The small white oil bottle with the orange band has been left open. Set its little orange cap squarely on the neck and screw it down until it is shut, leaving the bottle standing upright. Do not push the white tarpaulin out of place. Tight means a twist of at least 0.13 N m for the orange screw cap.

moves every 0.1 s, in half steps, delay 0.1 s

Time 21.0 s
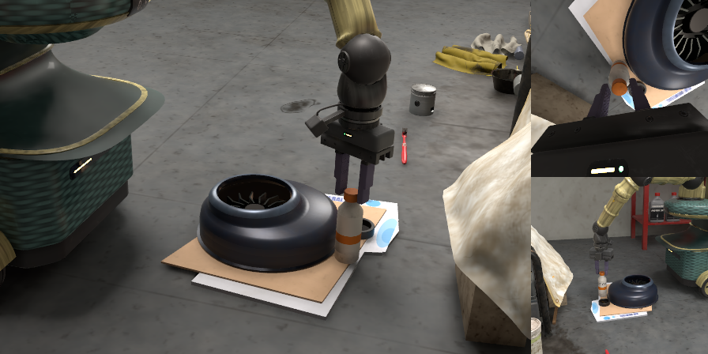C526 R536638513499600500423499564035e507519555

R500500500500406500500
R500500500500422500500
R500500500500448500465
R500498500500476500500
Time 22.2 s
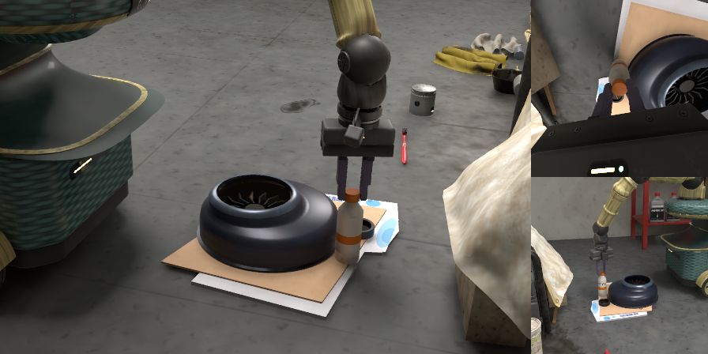C526 R536638513500600500400500500025e508517552

R496522501500536500500
R496522501500538500500
R496522501500538500500
R496522501500540500500
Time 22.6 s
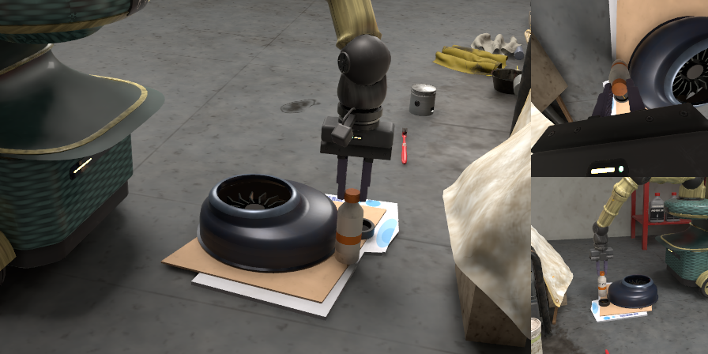C526 R536638513500600500403500524025e508518553

R496524501500540500500
R496524501500538500500
R496524501500538500500
R496524501500540500500
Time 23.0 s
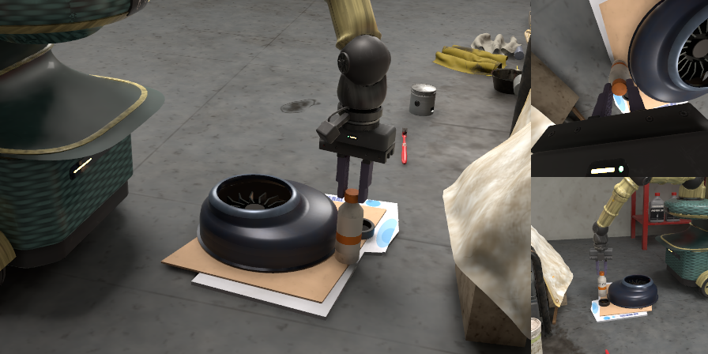C526 R536638513500600500414500551025e508518554

R496524501500540500500
R496524501500538500500
R496524501500538500500
R496524501500540500500
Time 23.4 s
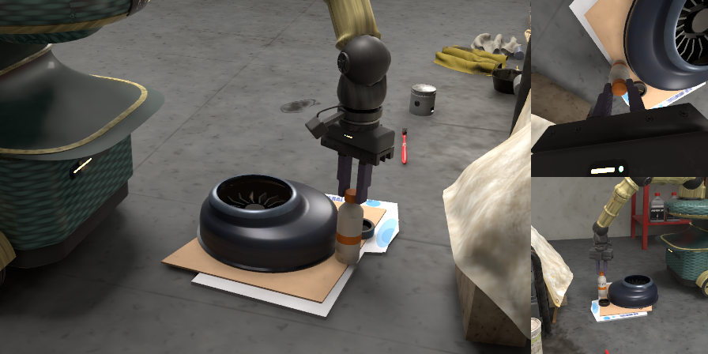C526 R536638513500600500431500573025e507519555

R496524501500540500500
R496524501500540500500
R496524501501538502500
R496524501501538502500
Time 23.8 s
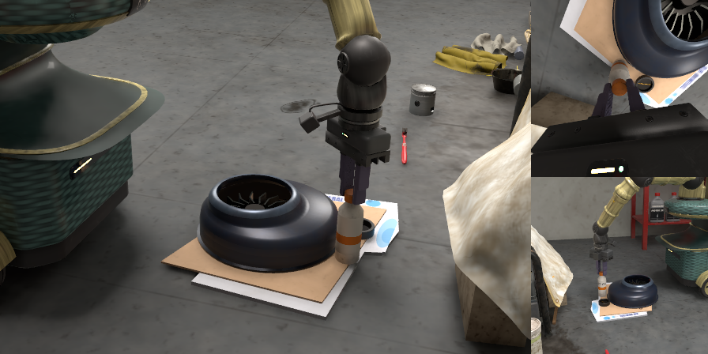C526 R536638513500600500455500589025e507520555

R496526501500540500500
R496526501500540500500
R496524501500538500500
R496524501500538500500
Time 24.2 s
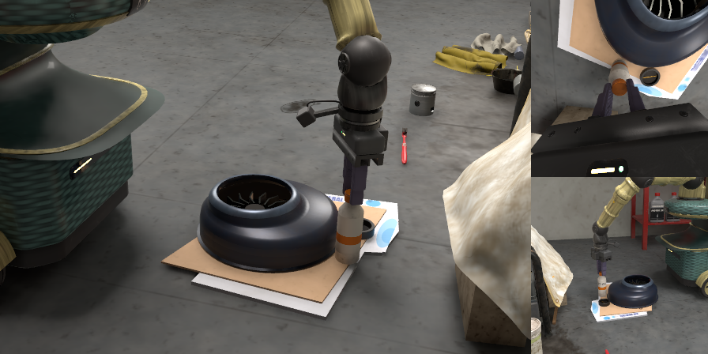C526 R536638513500600501482499598025e507521556

R496526501500534500500
R496526501498526501500
R500502500500490500500
hold
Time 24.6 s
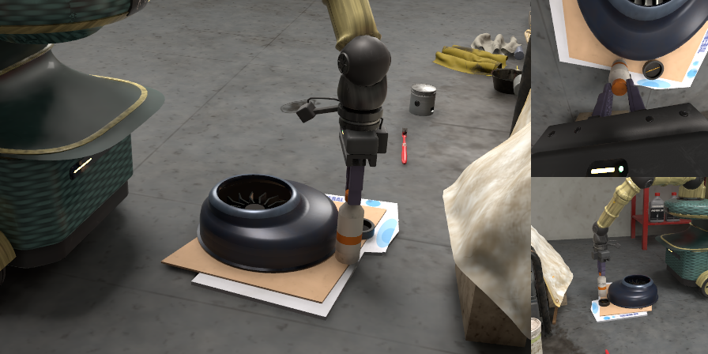C526 R536639513500600500500500600025e507521557

hold
hold
hold
R498502501500500500521
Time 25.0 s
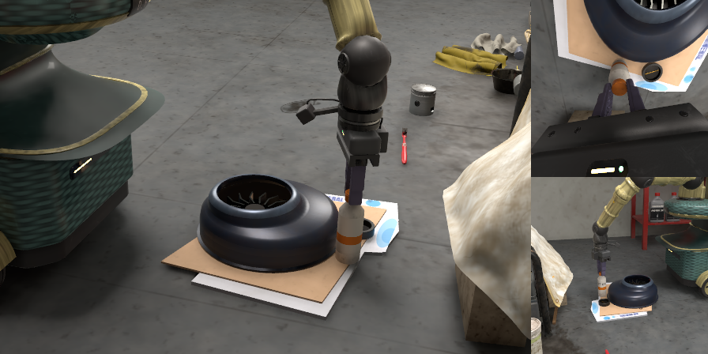C526 R536638513500600501493499600025e507521556

hold
hold
hold
R500492500500500500509
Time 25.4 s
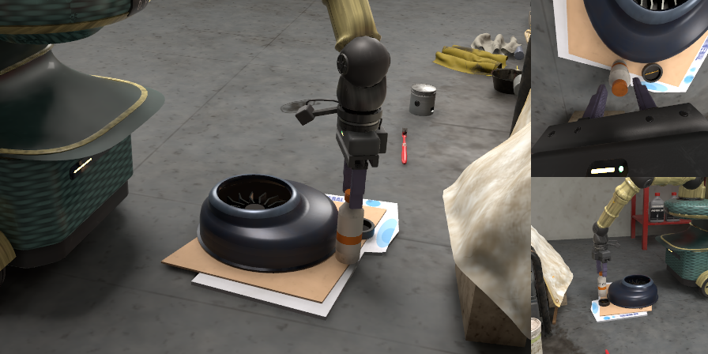C526 R536639513500600501493499600046e507521556

R498474501
R494456502500500496500
R488444502498500484500
R482442503497500474500
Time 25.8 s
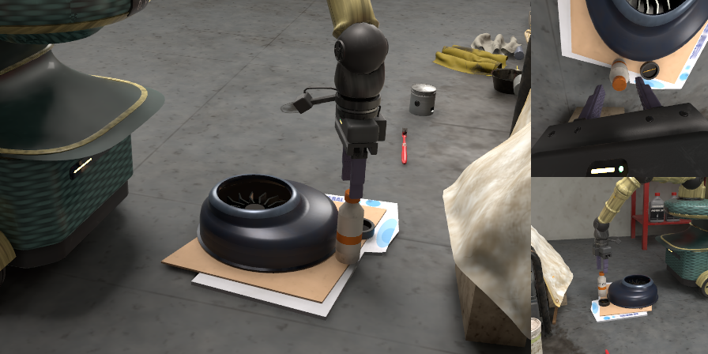C526 R535632513503600501493500600055e506516557

R476448505495500470500e482438520
R474456503495502470500e478478551
R474458503494500466500e475504571
R475458503494500462500
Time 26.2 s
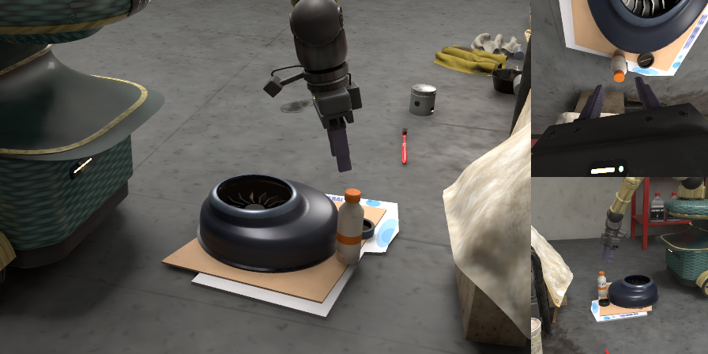C526 R530621514526597498494504600055e503503562

R481460501494500462500
R489466500494500466500
R496474500494500472500
R500482500497500480500
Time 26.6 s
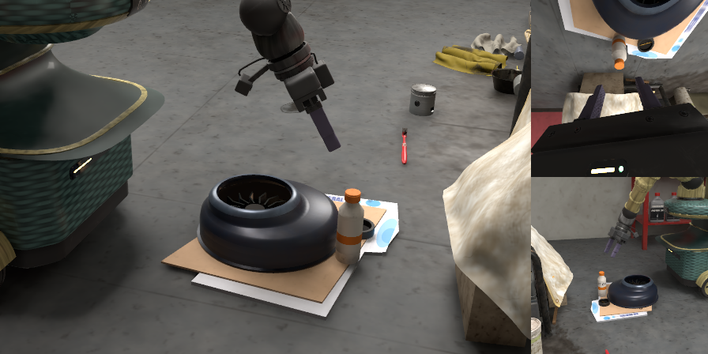C526 R526613514550586494496510599055e498507574

R502490499498500490500
hold
hold
hold
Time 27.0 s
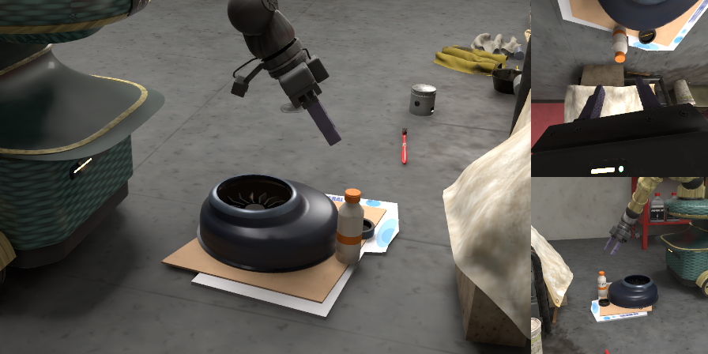C526 R527611514556583493496511599055e497510577

hold
hold
hold
hold
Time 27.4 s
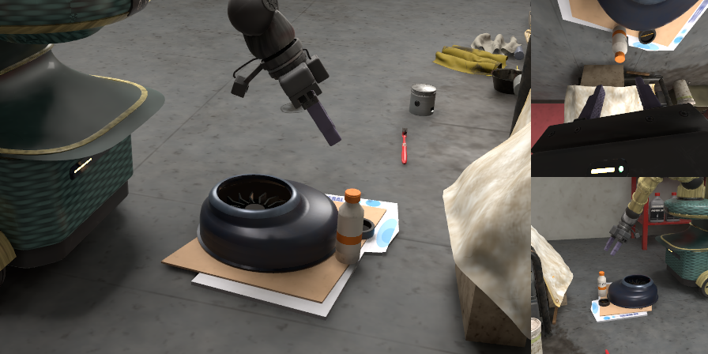C526 R527611514556583493496511599055e497510577

hold
hold
hold
hold
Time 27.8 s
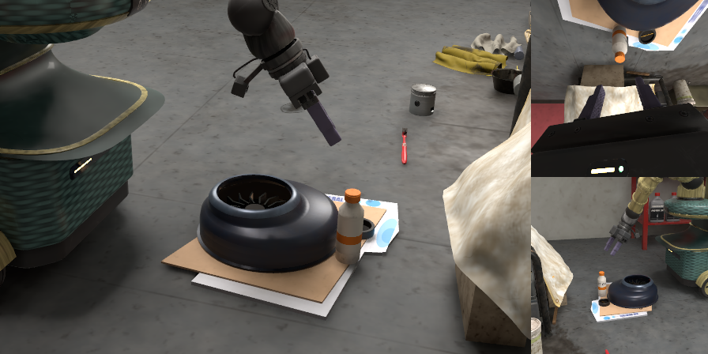C526 R527611514556583493496511599055e497510577

done
